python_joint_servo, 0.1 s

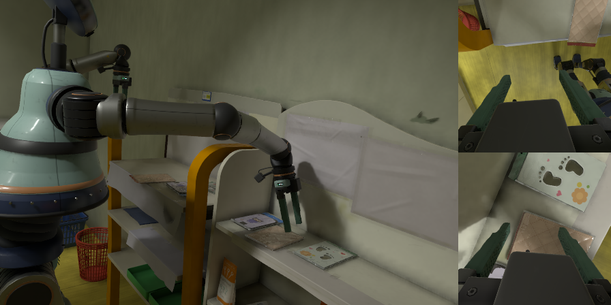R joints 96 31 -122 50 -88 71 -89, 606 -391 947, 11 -32 -94, -94 -34 1, 80. L joints 129 73 -101 99 -74 114 -152, 370 405 1186, 0 0 -100, 0 -100 0, 80. Torso joints 402. Camera -192 -1009 1321, 63 75 -18, 78 -62 11
right.servo_j([1.670, 0.534, -2.127, 0.876, -1.533, 1.243, -1.553])
right.gripper.move(0.080)
left.servo_j([2.257, 1.277, -1.765, 1.722, -1.294, 1.996, -2.656])
left.gripper.move(0.080)
torso.move(0.402)

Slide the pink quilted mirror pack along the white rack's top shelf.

right.servo_j([1.670, 0.548, -2.116, 0.883, -1.519, 1.241, -1.546])
left.servo_j([2.257, 1.276, -1.765, 1.723, -1.294, 1.996, -2.654])
